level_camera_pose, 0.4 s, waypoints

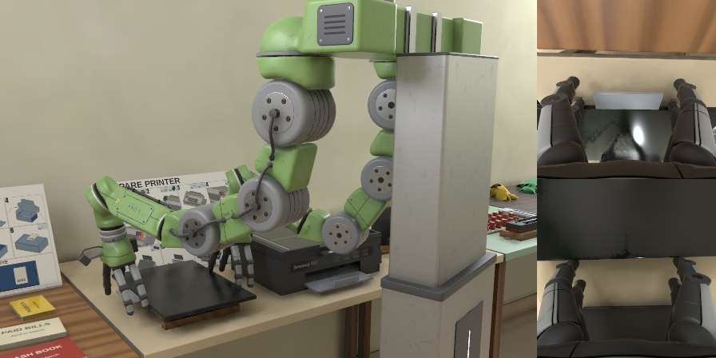R -102 516 1474, -12 99 -8, -56 0 83, 126, tips 18 -74 147, 18 74 147, -18 74 147, -18 -74 147. L -340 514 1309, 12 99 8, -56 0 83, 126, tips 19 74 147, 18 -74 146, -18 -74 146, -18 74 146. Base. Camera 567, 0 17 99, 100 0 0
R475629618488599492444500583126t500500500i500500500m500500500r500500500 L415629577512599508444500583126t500500500i500500500m500500500r500500500 B500500500

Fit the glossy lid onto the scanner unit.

R474618618487599492443500582126t505502501i500500499 L417618578512599509443500582126m500499501r500499500
